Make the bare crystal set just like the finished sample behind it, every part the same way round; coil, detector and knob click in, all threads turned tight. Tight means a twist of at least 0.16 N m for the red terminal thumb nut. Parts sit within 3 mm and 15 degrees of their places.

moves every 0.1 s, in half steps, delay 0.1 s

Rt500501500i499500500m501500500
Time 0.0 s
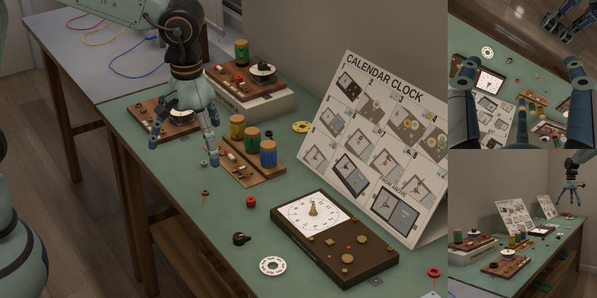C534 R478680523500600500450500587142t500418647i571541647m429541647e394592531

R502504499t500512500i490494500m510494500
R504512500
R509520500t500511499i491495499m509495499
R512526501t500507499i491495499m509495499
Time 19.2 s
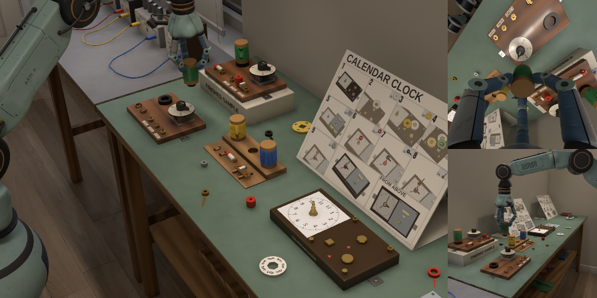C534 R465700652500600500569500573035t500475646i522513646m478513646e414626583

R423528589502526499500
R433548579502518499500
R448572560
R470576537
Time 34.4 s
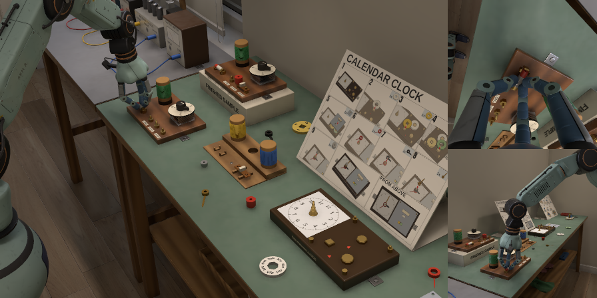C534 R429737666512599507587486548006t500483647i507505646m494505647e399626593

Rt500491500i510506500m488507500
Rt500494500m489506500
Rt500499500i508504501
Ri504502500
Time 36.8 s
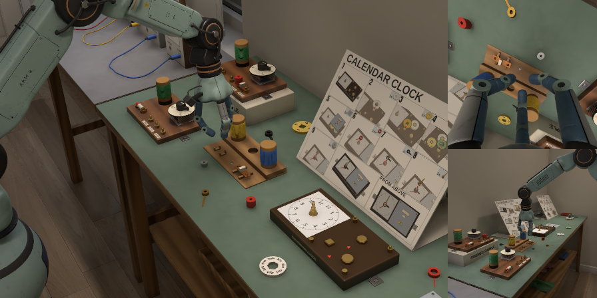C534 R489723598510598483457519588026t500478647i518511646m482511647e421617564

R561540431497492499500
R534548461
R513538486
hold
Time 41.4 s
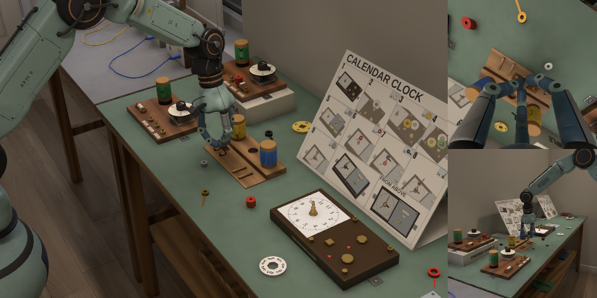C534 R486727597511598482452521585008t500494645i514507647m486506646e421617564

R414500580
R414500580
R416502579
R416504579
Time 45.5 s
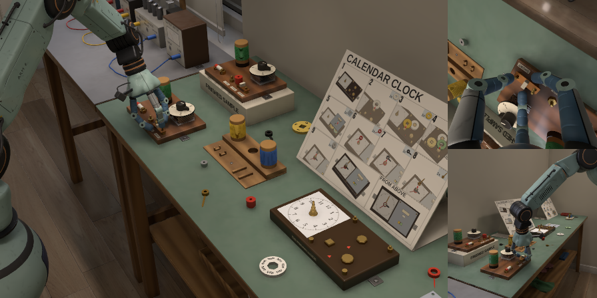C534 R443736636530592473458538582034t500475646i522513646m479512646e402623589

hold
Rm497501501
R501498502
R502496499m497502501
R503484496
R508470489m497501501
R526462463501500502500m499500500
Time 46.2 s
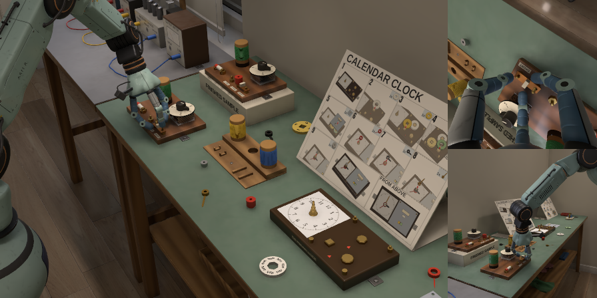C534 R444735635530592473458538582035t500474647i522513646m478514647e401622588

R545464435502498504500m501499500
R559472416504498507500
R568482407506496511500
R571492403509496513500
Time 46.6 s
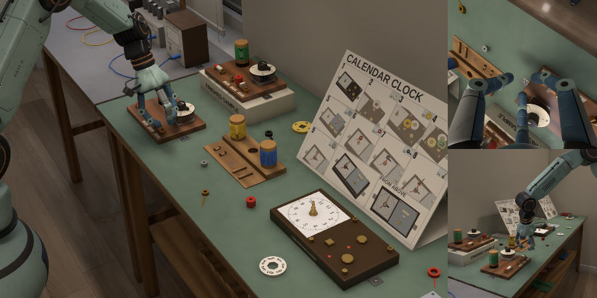C534 R453727623527593475456535583035t500474647i522513646m477513647e404614578

R571496403512496514500
R569498404512494514500
R571500400511494517500
R571500403510494515500
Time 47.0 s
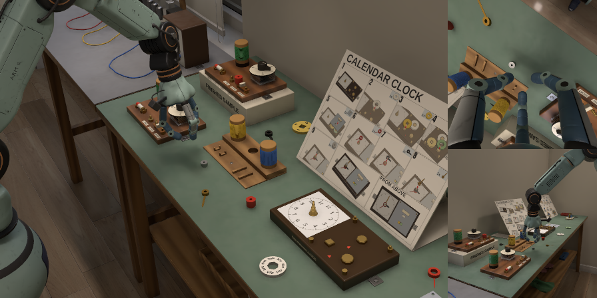C534 R468726603518597484450523583035t500474647i522513646m478513647e410609564

R570500406512494514500
R569500404512496514500
R569500404511496512500
R571502403510494510500
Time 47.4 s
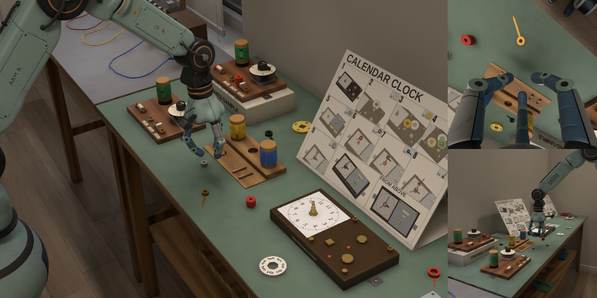C534 R483726582507600494445509583035t500474647i522513646m478513647e418610554

R570508406507496510500
R568518407506498506500
R557526420
R539534445
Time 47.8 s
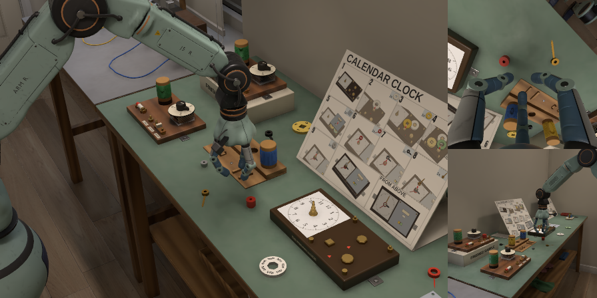C534 R499728562500600500442499582035t500474647i522513646m478513647e429615545

R520536473
R507524492
hold
hold
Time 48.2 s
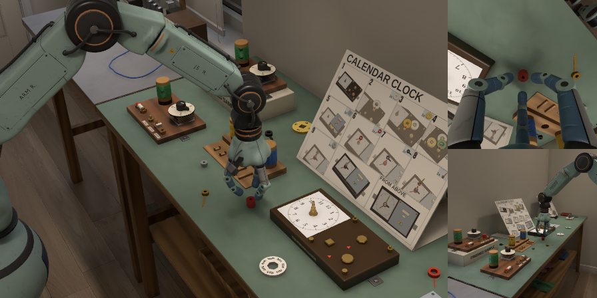C534 R504735554500600501442499581035t500474647i522513646m478513647e435621542

hold
hold
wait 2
R500508500
R500518500
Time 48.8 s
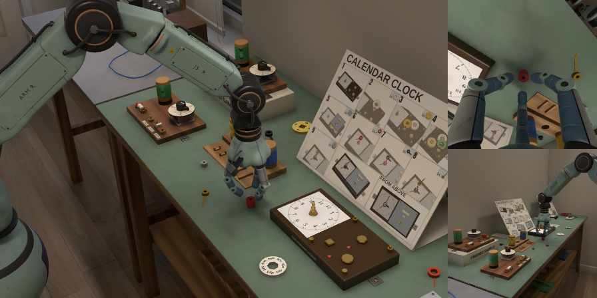C534 R504735554500600500442500582035t500474647i522513646m478513647e434621542

R500524500
R500524500
R500520500
R500514500
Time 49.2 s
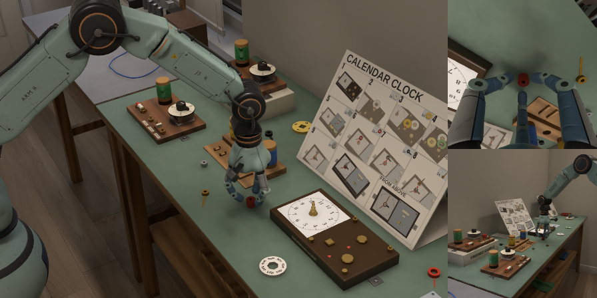C534 R504740554500600500442500582035t500474647i522513646m478513647e436623542

R500508500
hold
hold
Rt500506500i496498501m505497500
hold
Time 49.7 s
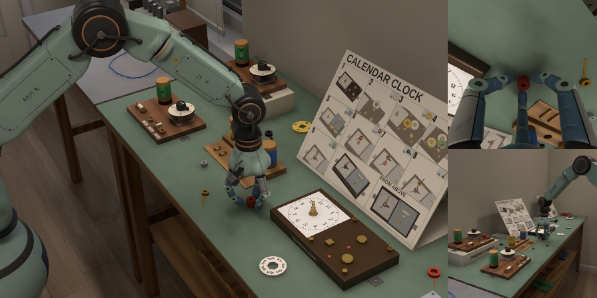C534 R504742554500600500442500582035t500474647i522513646m478513647e437624542

Rt500506500i496498500m505497500
Rt500506500i495497500m506497500
Rt500506500i495497500m505497500
Rt500506500i495497500m506497500
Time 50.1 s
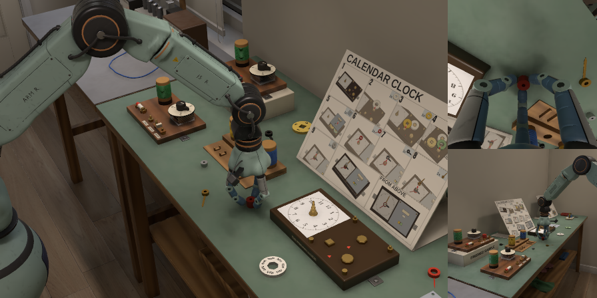C534 R504741554500600500442500582023t500481647i518510647m483510647e437624542

Rt500501499i498499499m503498499
Rt500505497i493496496m508495496
Rt500509495i488493493m512493492
Rt500508496i489494494m511494494
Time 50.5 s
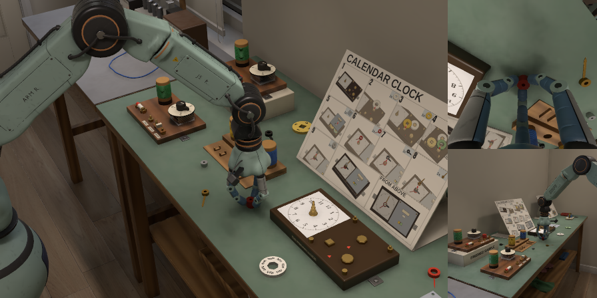C534 R504741554500600500442500582018t500484647i516509647m486508648e437624542

R500498500
R498480501
R493460508500498500500m510496495
R478442530500490500500
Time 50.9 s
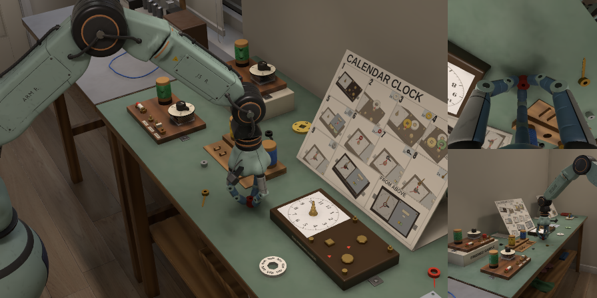C534 R504740554500600500442500582016t500485646i515509647m486507647e436623542

R461434555500480500500
R447448579500464500500
R435468594498446501500i489493494m511495494
R431484600499432503500t500509496i488492493m512494493
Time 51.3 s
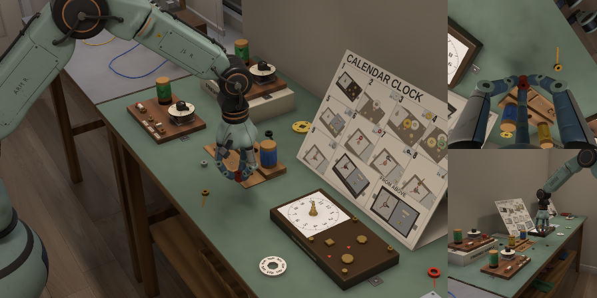C534 R496728565501600500430500571016t500485646i516509647m486508647e427614546

R430494601501424502500t500510496i486492493m514494493
R431500600501420502500t500511495i485492492
R428500602501416502500
R430500601501418502500t500510495
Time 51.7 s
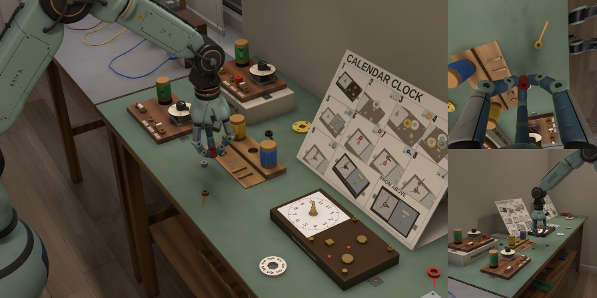C534 R481725587500600500403500523016t500485646i516509647m487508646e419610554

R430500601501418502500i486491492m514493492
R430500601501422502500
R431500600503430501500
R431500600503444501500
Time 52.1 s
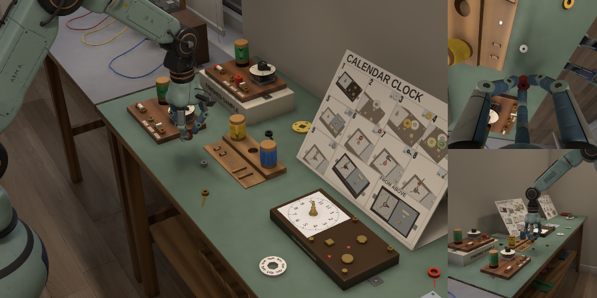C534 R465725609500600499407500462016t500485646i516509647m487508646e413610563

R430502601500460500500
R432506598500472500500
R436510591501478502500
R455514568503488501500
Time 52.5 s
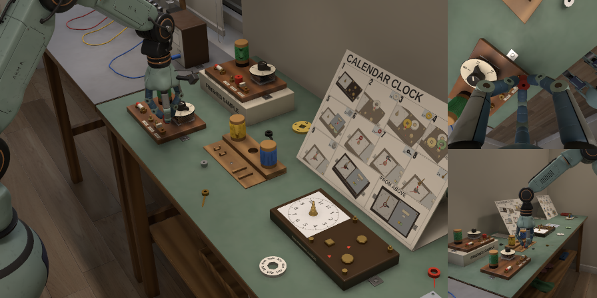C534 R449726631500600499425500433016t500485646i516509647m487508646e408613573

R473516542503496501500
R487510518
hold
Ri485492492m514494493
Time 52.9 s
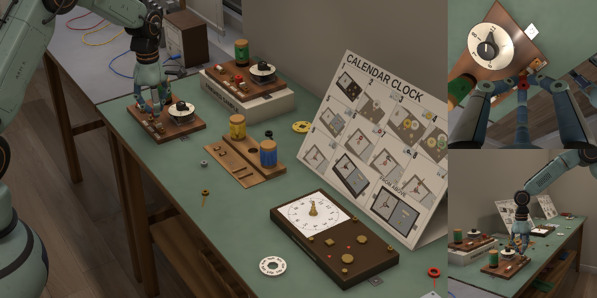C534 R442729641500600500429500429016t500485646i516509647m487508646e406616579

hold
hold
hold
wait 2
R501508502498500501500
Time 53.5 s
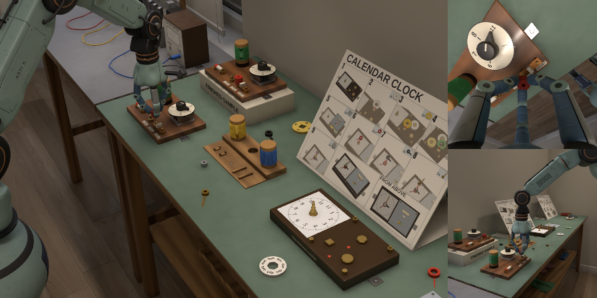C534 R442729641500600500429500429016t500485646i515509647m487508646e406616578

R501514502496500500500
R500516500
R500514500
R500514500
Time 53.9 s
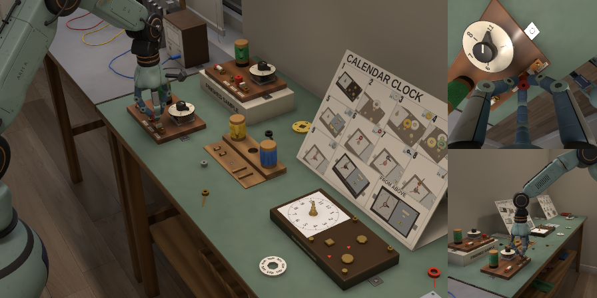C534 R442731641500600498429498429016t500485646i515509647m487508646e407618580

R500514500502508499500
R500510500502550499500
R502502499504594498500
R502502499502614499500
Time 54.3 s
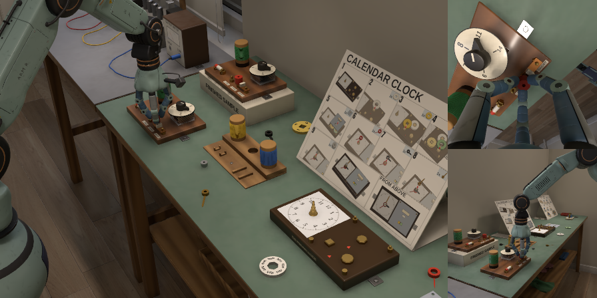C534 R442734641500600499414500450016t500486646i516509647m487508646e407618581

R502502499502618499500
R501502497500620500500
R501502497500620500500
R499502498500618500500
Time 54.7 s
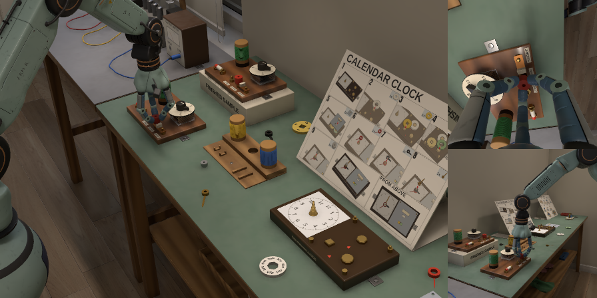C534 R442734641500600500406500535016t500485646i516509647m487508646e407618580

R499502498500620500500
R499502498500620500500
R499502498500618500500
R497502499500618500500
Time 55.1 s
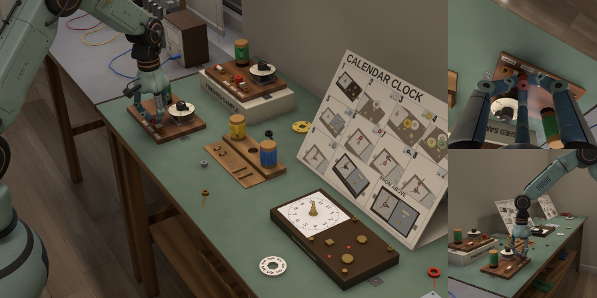C534 R442734640500600500468500595016t500485646i516509646m487508646e407618580

R498502501500620500500
R498502501500620500500
R498502501502618499500
R498502501502620499500
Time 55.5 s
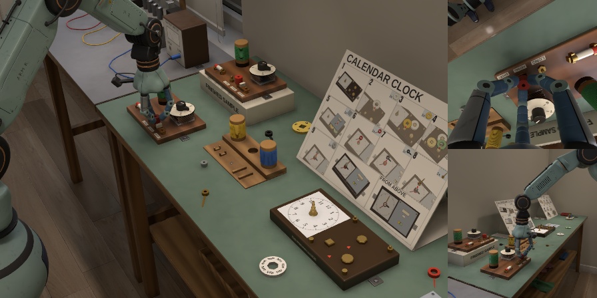C534 R442734640500600500554500584016t500485646i516509646m487508646e407618580

R498502501500618500500
R499502503500618500500
R499502503500616500500
R499502503500620500500
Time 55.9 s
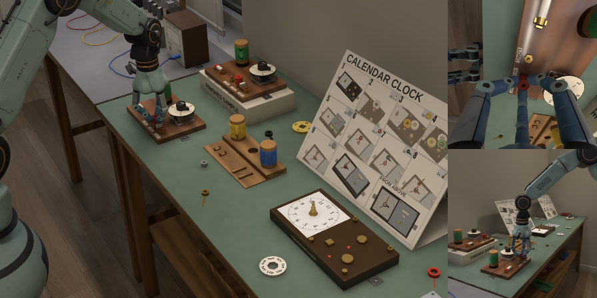C534 R441734640500600500599500511016t500485646i516508646m487508646e407618580

R499502503500620500500
R502502504502618499500
R502502504502620499500
R502502504500618500500
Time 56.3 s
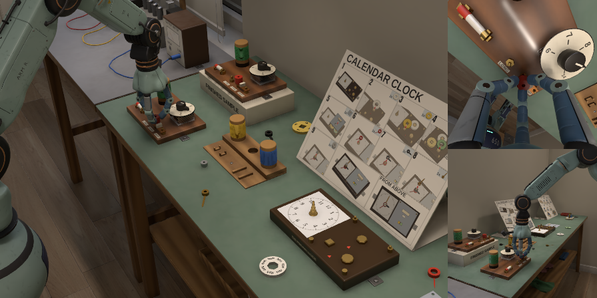C534 R441734640500600500570500429016t500485646i515509646m487508646e407618580

R502502504500618500500
R503502501500620500500
R503502501500610500500
R503502501500570500500
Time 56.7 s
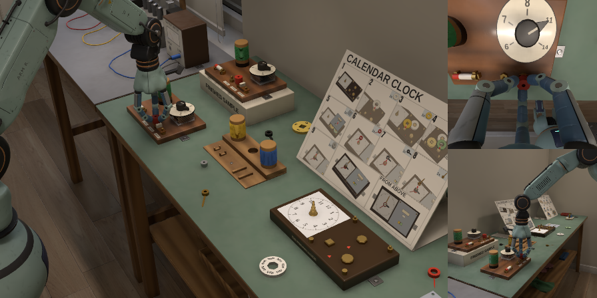C534 R441734641500600500490500401016t500485646i516509646m487508646e407618580

R503502501500524500500
hold
hold
R500500500t500505498i492496496m507497497
R500500500500488500500t500499500i499500500m501500500
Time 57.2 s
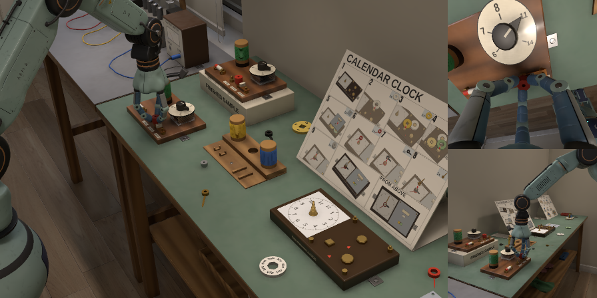C534 R441734641499600500470500405016t500485646i515509646m487508646e407618580

R500500500500450500500t500498500i502501500m498501500
R502502499500410500500t500496500i504502500m497502500
R500502500500392500500
R500500500500388500500
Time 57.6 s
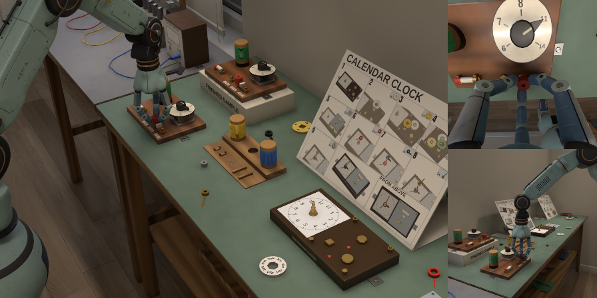C534 R441734641500600500504500400021t500483646i517510647m484508647e407618580

R500498500500390500500i500499500
R499500498500390500500t500499500i499499500m499501500
R499500498500388500500
R499500498500390500500t500499500
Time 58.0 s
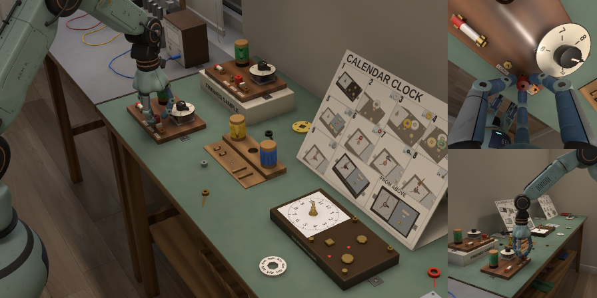C534 R441734641500600500577500436025t500481646i519511647m483510647e407618580

R499500498500392500500t500499500m499500500
R499500498500390500500t500499500
R499500498498390501500
R502500499498388501500
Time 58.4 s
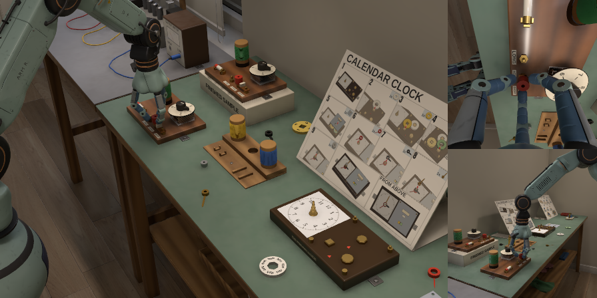C534 R441734640500600500599500514026t500479646i519510647m482511647e407618580

R502500499500390500500
R502500499500388500500
R502500499500388500500
R502500499498388501500
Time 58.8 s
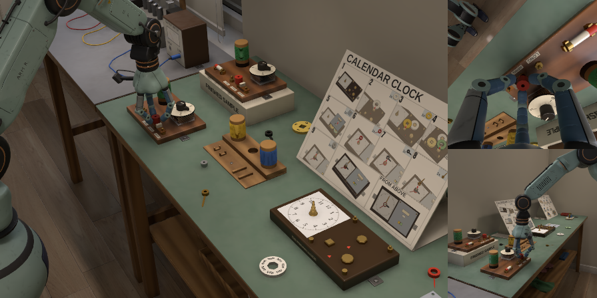C534 R441734640500600500557500582026t500479646i519510647m481511647e407617580

R502500499498388501500
R500500500500388500500
R501500502500388500500
R503498501500388500500
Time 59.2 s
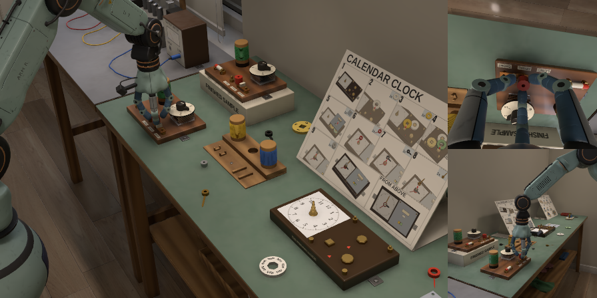C534 R442734640500600500477500597026t500479646i519510647m481511647e407618580

R503500501500388500500
R501500502500390500500
R501500502500388500500
R501500502500390500500
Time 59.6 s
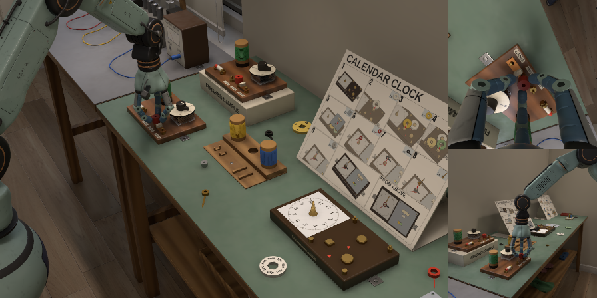C534 R442734640500600500412500548026t500479646i519510647m481511647e407618580

R499500503499392498500
R499500503499388498500
R498500501500390500500
R500500500500396500500
